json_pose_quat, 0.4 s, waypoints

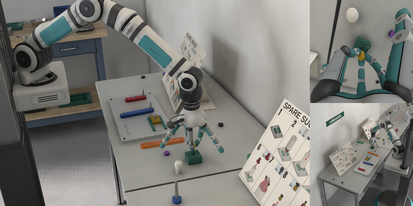R 559 -389 68, 0 0 -100, 50 87 0, 13, tips 0 -14 146, 104 -34 137, 8 12 146, -9 12 146, -103 -34 137. Base. Camera 157 -1525 803, 21 88 -42, 96 -26 -7
{"arm": {"position": [0.559, -0.389, 0.068], "rotation": [0.002, 0.259, 0.966, 0.001], "gripper": 0.013, "thumb": [0.000, -0.014, 0.146], "index": [0.104, -0.034, 0.137], "middle": [0.008, 0.012, 0.146], "ring": [-0.009, 0.012, 0.146], "little": [-0.103, -0.034, 0.137]}, "base": [0.000, 0.000, 0.000]}

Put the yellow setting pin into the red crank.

{"arm": {"position": [0.543, -0.314, 0.109], "rotation": [0.000, 0.259, 0.966, 0.003], "gripper": 0.000, "thumb": [0.000, -0.003, 0.140], "index": [0.093, -0.030, 0.143], "middle": [0.003, 0.004, 0.141], "ring": [-0.003, 0.004, 0.141], "little": [-0.093, -0.030, 0.144]}}
